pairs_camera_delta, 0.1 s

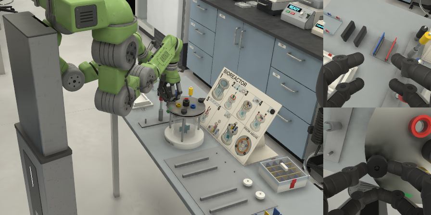R 33 -40 1800, -4 87 48, 73 36 -59, 19, tips 17 -17 146, 18 18 146, -18 5 142, -18 -4 142. L -25 -179 1927, 40 42 81, 76 34 -55, 32, tips 18 24 147, 18 -24 147, -18 -25 147, -18 24 147. Base. Camera 1033, 3 -87 -49

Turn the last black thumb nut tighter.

R: position x=+1 y=+0 z=-1 rotation rx=+0.0 ry=+0.7 rz=+0.4 grip=-13 thumb thumb_x=+0 thumb_y=-1 thumb_z=+0 index index_x=+0 index_y=+0 index_z=+1 middle middle_x=+0 middle_y=+0 middle_z=+1 ring ring_x=+0 ring_y=+0 ring_z=+1 | L: position x=+0 y=+0 z=+0 rotation rx=+0.0 ry=+0.0 rz=+0.0 grip=+1 index index_x=+0 index_y=+0 index_z=+1 middle middle_x=+0 middle_y=+0 middle_z=+0 ring ring_x=+0 ring_y=+0 ring_z=+0 | base forward=+0 left=+0 turn_left=+0.0
